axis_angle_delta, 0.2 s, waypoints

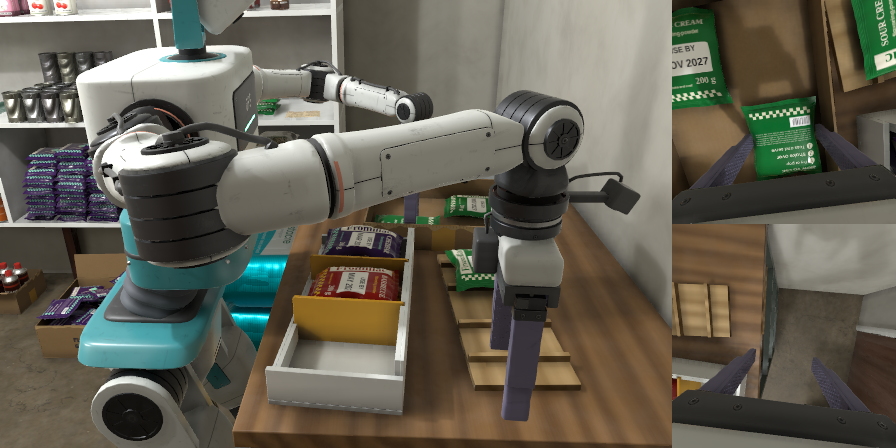R 470 -420 167, 0 0 -100, -12 -99 0, 102. L 445 280 30, 0 0 -100, -16 -99 0, 115. Base. Camera 307 -918 560, -2 91 -40, 100 1 -3

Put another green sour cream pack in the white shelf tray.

right position: 0.0 0.0 0.0
left position: 0.0 0.0 0.0; rotation: -0.63 0.54 0.56 0.1; gripper: 10.2
base: 0.0 0.0 0.0
